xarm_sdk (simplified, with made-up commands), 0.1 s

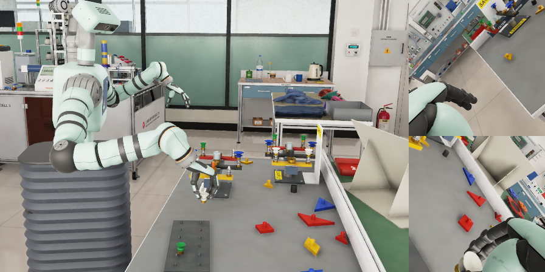R 411 -528 932, 2 -1 -100, 100 7 2, 13, tips 13 23 104, 20 49 105, 6 48 105. L 400 411 1038, 0 0 -100, -98 17 0, 81, tips 13 10 103, 18 -89 104, 3 -90 105. Base. Camera 252 -1683 1382, 13 96 -23, 99 -13 1
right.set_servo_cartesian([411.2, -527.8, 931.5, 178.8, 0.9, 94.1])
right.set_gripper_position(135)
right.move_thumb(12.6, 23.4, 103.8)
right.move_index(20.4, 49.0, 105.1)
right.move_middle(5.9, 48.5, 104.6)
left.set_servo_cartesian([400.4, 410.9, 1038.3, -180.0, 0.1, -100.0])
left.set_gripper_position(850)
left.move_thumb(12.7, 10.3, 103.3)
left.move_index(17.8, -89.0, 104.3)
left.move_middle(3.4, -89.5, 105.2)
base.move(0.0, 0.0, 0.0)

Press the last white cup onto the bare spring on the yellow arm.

right.set_servo_cartesian([433.7, -481.1, 944.8, 178.0, 0.3, 94.7])
right.set_gripper_position(0)
right.move_thumb(13.9, 36.5, 100.2)
right.move_index(19.0, 42.0, 102.7)
right.move_middle(5.2, 42.3, 101.8)
left.set_servo_cartesian([400.3, 410.9, 1038.2, -180.0, 0.0, -100.0])
base.move(-0.1, -0.1, 0.0)
